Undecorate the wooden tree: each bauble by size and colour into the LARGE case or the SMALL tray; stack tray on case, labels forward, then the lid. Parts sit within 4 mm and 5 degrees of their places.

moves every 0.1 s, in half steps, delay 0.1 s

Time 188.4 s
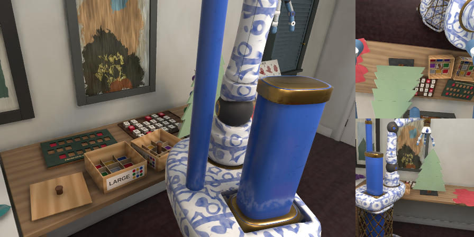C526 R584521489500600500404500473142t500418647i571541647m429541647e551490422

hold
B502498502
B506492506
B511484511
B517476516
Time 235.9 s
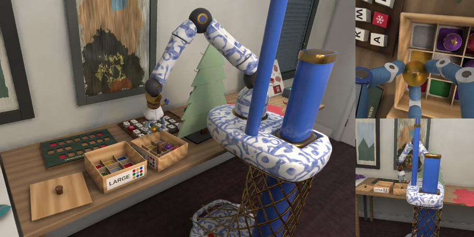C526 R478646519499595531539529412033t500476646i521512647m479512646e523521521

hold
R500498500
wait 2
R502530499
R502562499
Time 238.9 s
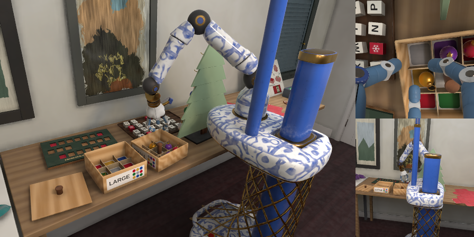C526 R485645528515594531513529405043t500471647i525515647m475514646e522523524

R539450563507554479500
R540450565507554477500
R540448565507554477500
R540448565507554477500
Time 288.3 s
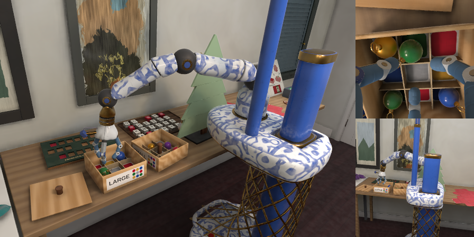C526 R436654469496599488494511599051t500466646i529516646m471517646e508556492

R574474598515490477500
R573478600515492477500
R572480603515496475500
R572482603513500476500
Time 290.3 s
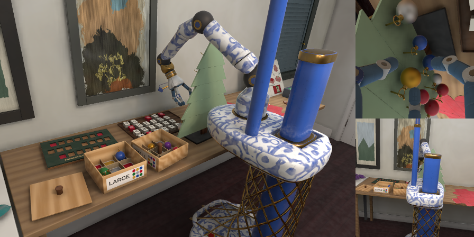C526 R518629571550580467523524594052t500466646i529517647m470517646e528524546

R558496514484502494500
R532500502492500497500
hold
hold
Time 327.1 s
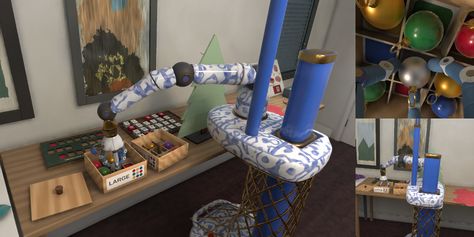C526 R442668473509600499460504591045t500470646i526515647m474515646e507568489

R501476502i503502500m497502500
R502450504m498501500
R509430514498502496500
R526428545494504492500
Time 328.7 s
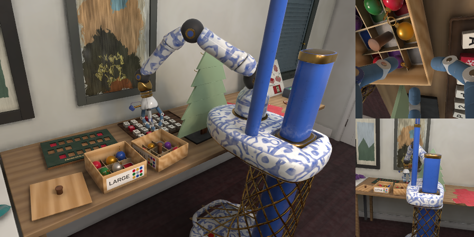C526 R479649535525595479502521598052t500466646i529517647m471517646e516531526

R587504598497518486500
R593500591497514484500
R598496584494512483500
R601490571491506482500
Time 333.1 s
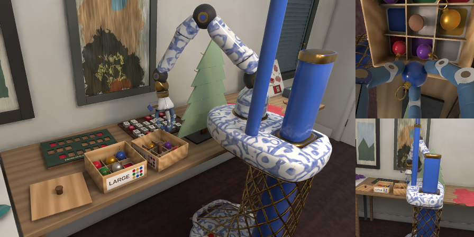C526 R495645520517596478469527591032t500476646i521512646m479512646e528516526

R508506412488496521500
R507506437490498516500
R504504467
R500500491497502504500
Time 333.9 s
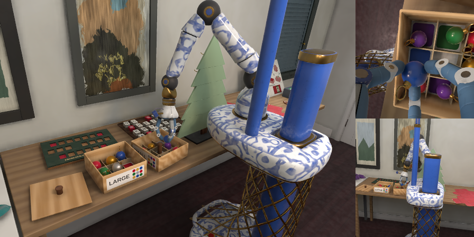C526 R496646499501595469462529588032t500476646i521512646m479512646e531513526

R499558498
R498574501
R500570500
R500554500
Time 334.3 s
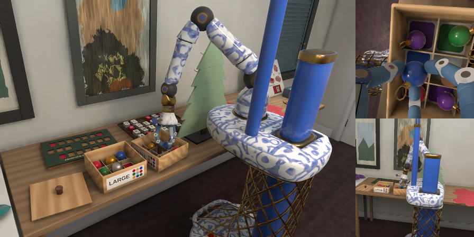C526 R496656499502595469462529588032t500476646i521512646m479512646e524521528

R500536500
R501518502
hold
hold
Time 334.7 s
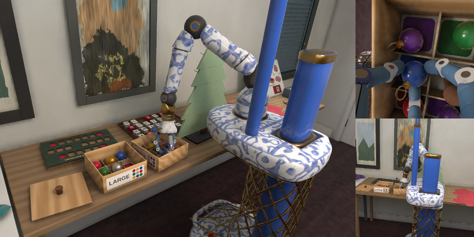C526 R496665499501595469462529588032t500476646i521512646m479512646e519528531

hold
R500502500t500506498i492496497m508495497
R500506500t500502499i497499499m503498499
Rt500499500i501500500m499500500
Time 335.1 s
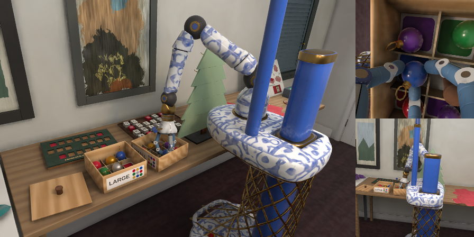C526 R496665499501595469462529588033t500475647i520511646m478512647e519529531

Rt500499500i501501500m499501500
Rt500499500i502502501m499502500
R500500500t500498500i503503501m498502500
R500490500t500497500i504503501m497502500
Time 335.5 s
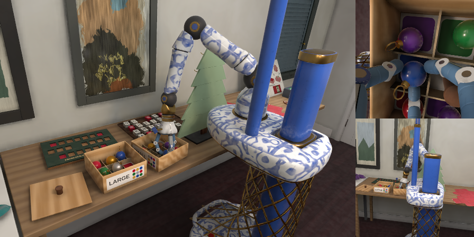C526 R496665499501595469462529588035t500473647i521511646m477513647e519529531

R500476500i505504501m497502500
R499452503503500501500t500499500m499501500
R497434512511500504500
R492438539528500507500
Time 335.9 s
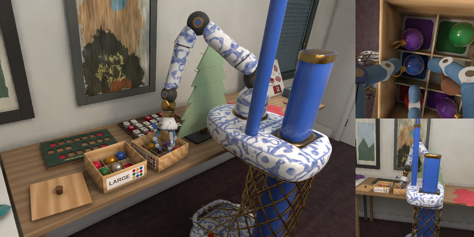C526 R496658500500596471462527588043t500471647i525515647m474514647e522524529

R488456566544502508500
R486468587546508504500
R489472601544512499500
R496478615539516492500
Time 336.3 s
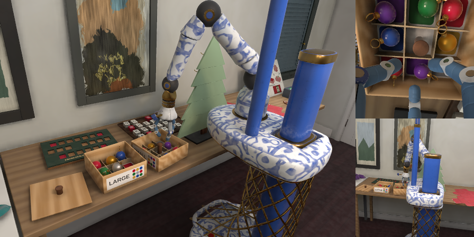C526 R493650515496600498464500593043t500471647i526515647m475515647e529513512

R504484623532522484500
R515490626520526477500
R521494625511530472500
R532500620502532468500
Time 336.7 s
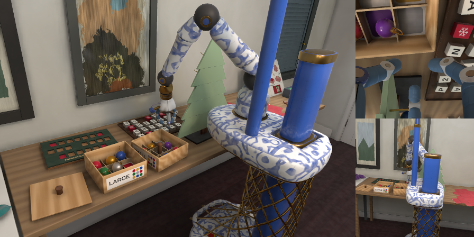C526 R495647541510598515479487597043t500471647i526515647m475515647e527516505

R540504614495534467500
R550504607490534465500e459558576
R559504598483534464500e465562584
R570504586479532466500i500499500
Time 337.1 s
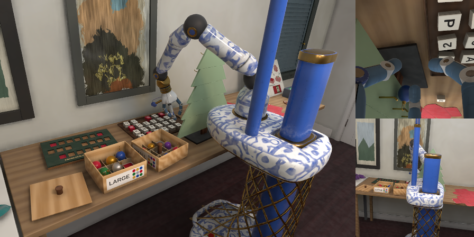C526 R507647567540591502504496600043t500471647i526515647m475515647e517530523

R584504577474530470500
R598502559473526480500
R603498539474520493500
R588498511481510502500
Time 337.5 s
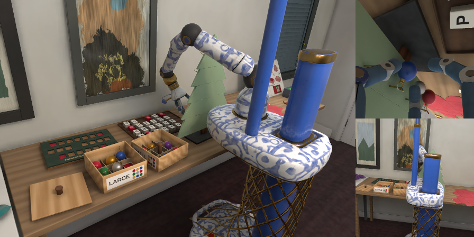C526 R524647579552583478522511597043t500471647i526514647m475515647e516537539

R562500495490502507500
R533502491496500506500
hold
hold
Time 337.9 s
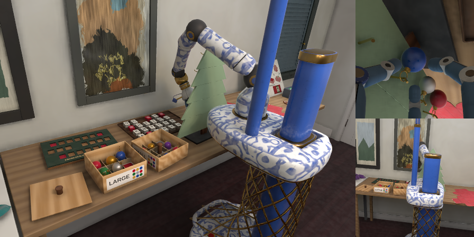C526 R535647578548583471524519595043t500471647i526514647m475515647e522533546

hold
R505508496t500498500i501501500m498501500
R512520492t500493500i505504500m494504500
R515526490
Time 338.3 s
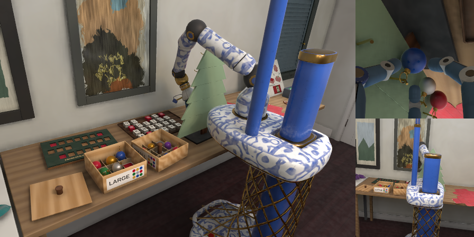C526 R535649578548583471524519595044t500470647i526515647m474515647e522533546

R515528490
R514524491i502501500m498501500
R512518492
R507510497
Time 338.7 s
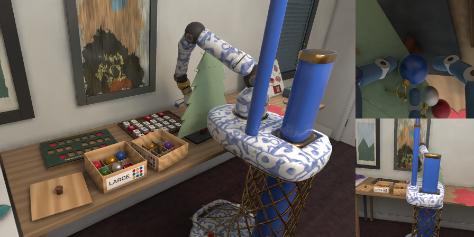C526 R538654576548583471524519595056t500464647i531518647m469518647e521536547

hold
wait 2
R501502497t500506500i495497500m505497500
R504504498
Rt500506500
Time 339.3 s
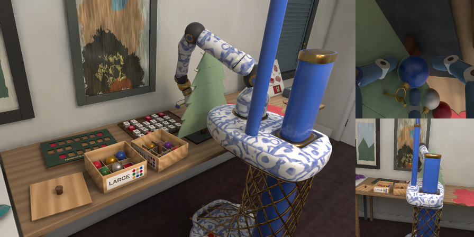C526 R539655575548583471524519595055t500465647i530518647m469518647e520536548

Rt500506500i495497500m505497500
Rt500506500i495497500m505497500
Rt500502499i498499499m501499499
Rt500504498i495497498m505497498
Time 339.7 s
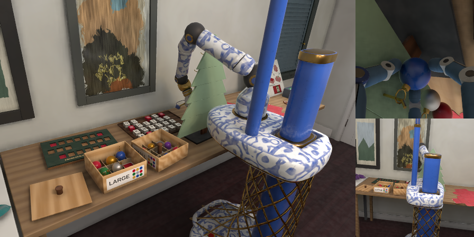C526 R539655575548583471524519595043t500471648i525515648m474515647e520537548

Rt500508497i490494496m510494496
R496496502t500510496i488493495m512493495
R494490505t500509497
R485484516
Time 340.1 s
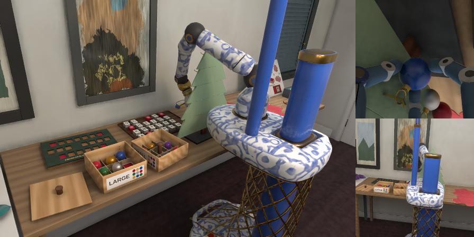C526 R539655575548583471524519595041t500472646i525515647m475515646e520536548

R475482521
R447480510500498500500
R421478489501494502500
R401478461501492502500
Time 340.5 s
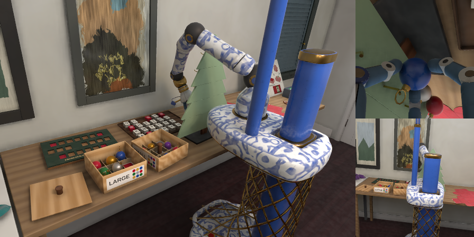C526 R531651578548583472523519595041t500472646i525515647m475515646e520536547

R394478442502492504500
R394480429502494504500
R399482420500494504500e482502444
R404486413499496507500e485502445
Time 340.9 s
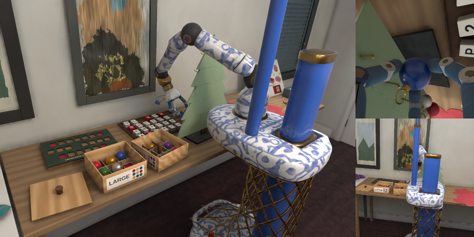C526 R509647565548584476517518597041t500472646i525515647m475515646e516536538

R413488407497498508500e489500450
R421490401496498511500
R427494395494498512500
R433496390494498514500
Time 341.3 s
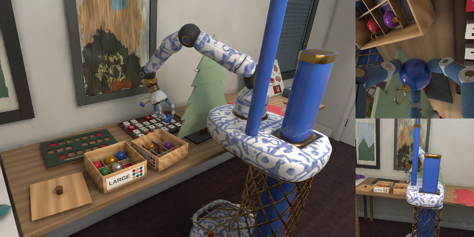C526 R490644545543587476514520597041t500472646i525515647m475515646e514536526

R440498389494500514500
R446498384492500515500
R450500382492500515500
R451500381493498517500
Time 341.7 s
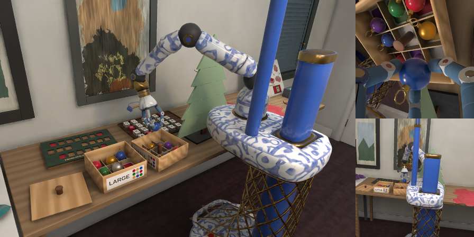C526 R478644521535589472511526596041t500472646i525515647m475515646e513535517

R451500381493498517500
R451498381491496518500
R450498384492496520500e501504453
R450498384494494519500
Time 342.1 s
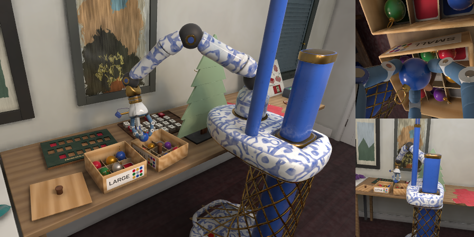C526 R467644495525591468505532595041t500472646i525515647m475515646e514535508

R449500385494494519500
R448502392494494519500
R450502402494492516500
R459506424497492512500
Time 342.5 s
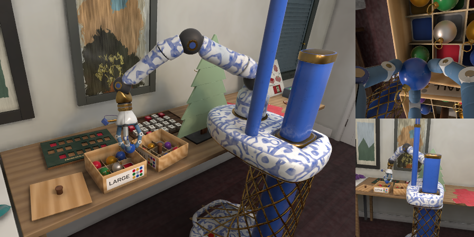C526 R456644471515592465496536593041t500472646i525515647m475515646e513538498

R470512448498496510500
R483510475499498507500
R494504492
hold
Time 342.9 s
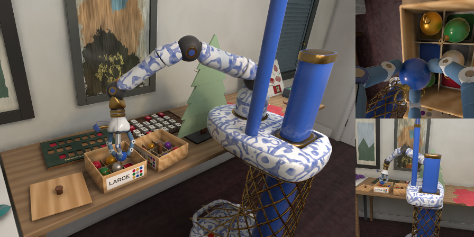C526 R451646461511593465491536593041t500472646i525515647m475515646e512544493

hold
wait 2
R501530502
R499560503
R498574501
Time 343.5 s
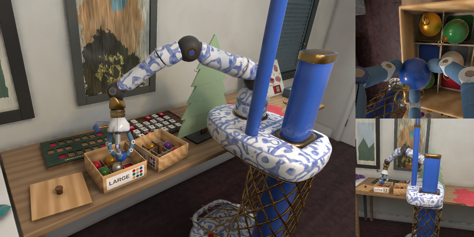C526 R451648462510593464491537593041t500472646i525515647m475515646e511545493

R500570500
R502556499
R500538500
R500518500
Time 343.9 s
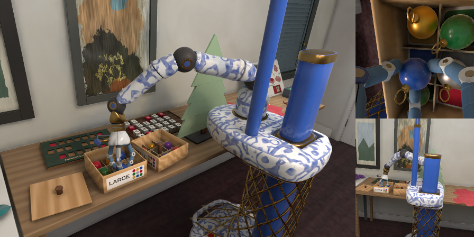C526 R451663462511593464491537593041t500472646i525515647m475515646e508555493

hold
hold
hold
hold
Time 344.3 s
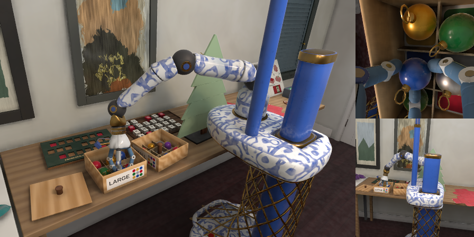C526 R451665462510593464491537593041t500472646i525515647m475515646e508557493

R500502500t500507498i492495497m508495497
R500504500t500502499i497498499m503498499
Rt500499500i501500500m499500500
Rt500499500i501501500m499501500
Rt500498500i502501500m498501500
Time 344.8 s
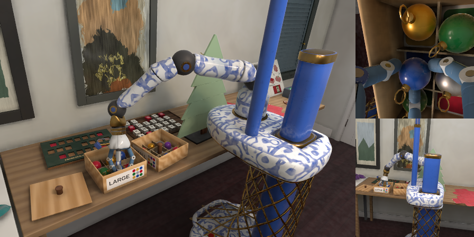C526 R450666462510593464491537593044t500471647i526515647m474515646e508558493

Rt500498500i502501500m498501500
R500490500t500497500i503502500m497502500
R501476502i504502500m497502500
R501452502t500498500i502502500m499501500
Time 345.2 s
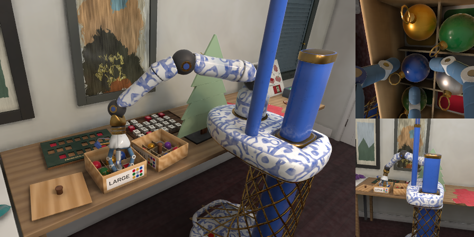C526 R451664462510593464491537593049t500468647i528516647m471517646e508557493

R503432507498504501500i501501500
R517436534497522499500t500499500
R532452562494540496500e526414532
R540464583493550495500
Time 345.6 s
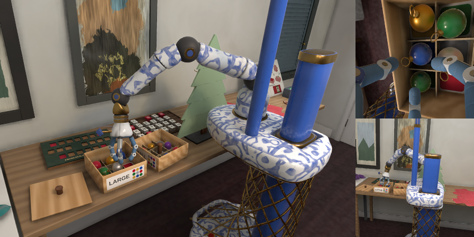C526 R453652466506592462501538593052t500466647i529517647m470517646e511545495

R543472588491554491500
R543478593492554488500
R545480598492552484500
R545482598493550481500
